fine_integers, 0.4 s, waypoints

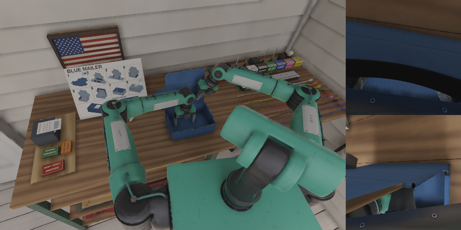R 656 -70 143, 7 43 -90, 20 -89 -41, 0. L 589 8 15, -5 -1 -100, 13 -99 0, 95. Base. Camera -65 179 893, 63 -10 -77, -13 -99 2
65575,-7047,14284,-26902,-2526,-1570,0,58923,822,1501,31304,2045,-758,9534,0,0,0

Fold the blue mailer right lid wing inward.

63160,-9403,14363,-26586,-2932,-3523,0,58897,931,-367,31264,2015,-964,9537,1,5,0
